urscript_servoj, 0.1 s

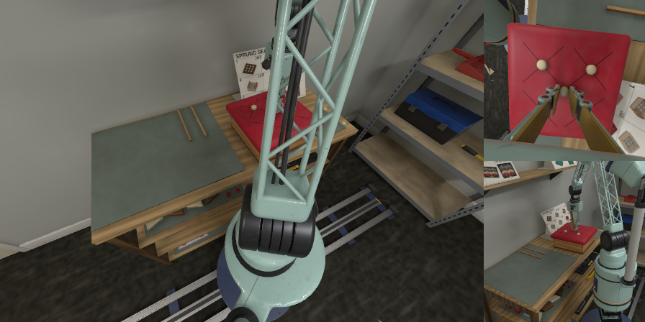R joints 66 20 129 0 32 -124, 254 -499 176, 0 0 -100, 85 -53 0, 24. Torso joints 108. Base. Head -58 54. Camera 19 148 687, 31 -50 -81, -85 -53 0
servoj([1.1489, 0.3467, 2.2441, 0.0004, 0.5540, -2.1649])
rq_move(220)
set_torso([0.108])
set_base([0.000, 0.000, 0.0000])
set_head([-1.0116, 0.9438])

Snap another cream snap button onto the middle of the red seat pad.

servoj([1.1488, 0.3530, 2.2498, 0.0001, 0.5394, -2.1647])
rq_move(235)
set_base([0.000, 0.000, 0.0001])
